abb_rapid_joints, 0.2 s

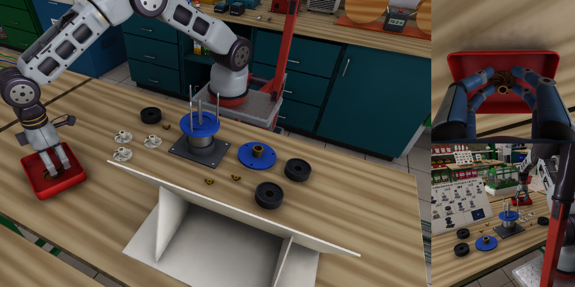R joints 22 49 70 0 60 -89, 950 -262 31, 0 0 -100, 40 92 0, 29, tips 18 -23 146, 18 22 147, -18 24 147, -18 -23 147. Torso joints 329. Base. Camera 1255 375 611, -68 -30 -66, -43 90 3
MoveAbsJ [22.2,49.4,70.4,0.1,60.1,-88.9], vmax, fine, tool0;
g_MoveTo 28.7;
Set_thumb [18.4,-22.6,146.5];
Set_index [18.4,22.1,146.8];
Set_middle [-18.4,24.3,146.8];
Set_ring [-18.4,-23.1,146.7];
Set_torso [328.7];
Set_base [0.0,0.0,0.0];

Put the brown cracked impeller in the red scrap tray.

MoveAbsJ [22.3,46.4,72.6,0.1,61.0,-91.5], vmax, fine, tool0;
g_MoveTo 29.0;
Set_thumb [18.4,-22.7,146.4];
Set_index [18.4,22.4,146.8];
Set_middle [-18.4,23.5,147.3];
Set_ring [-18.4,-24.2,147.0];
Set_base [0.0,0.1,0.0];
